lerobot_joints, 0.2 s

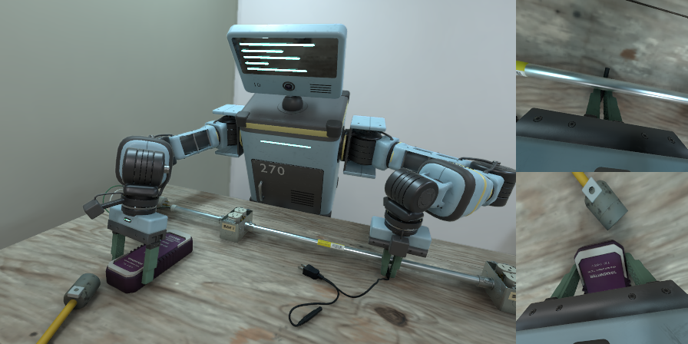R joints 107 19 -71 63 -114 92 46, 674 -164 24, 19 -3 -98, -11 -99 0, 78. L joints 106 65 -79 114 -87 99 -132, 421 333 14, -17 0 -99, 2 100 0, 8. Torso joints 400. Base. Camera 1044 216 379, -91 -31 -27, -34 94 7
{"right_j1.pos": 107.1, "right_j2.pos": 19.3, "right_j3.pos": -70.6, "right_j4.pos": 63.0, "right_j5.pos": -114.3, "right_j6.pos": 92.2, "right_j7.pos": 46.4, "right_grip.pos": 71, "left_j1.pos": 106.4, "left_j2.pos": 65.1, "left_j3.pos": -79.2, "left_j4.pos": 113.8, "left_j5.pos": -86.5, "left_j6.pos": 99.3, "left_j7.pos": -132.3, "left_grip.pos": 7, "t1.pos": 400.3, "forward.pos": 0.0, "left.pos": 0.0, "turn_left.pos": 0.0}

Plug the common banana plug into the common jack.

{"right_j1.pos": 107.1, "right_j2.pos": 19.3, "right_j3.pos": -70.6, "right_j4.pos": 63.1, "right_j5.pos": -114.3, "right_j6.pos": 92.2, "right_j7.pos": 46.4, "right_grip.pos": 62, "left_j1.pos": 106.4, "left_j2.pos": 64.8, "left_j3.pos": -79.2, "left_j4.pos": 113.2, "left_j5.pos": -86.6, "left_j6.pos": 99.3, "left_j7.pos": -132.6, "left_grip.pos": 0, "t1.pos": 400.2, "forward.pos": 0.0, "left.pos": 0.0, "turn_left.pos": 0.0}
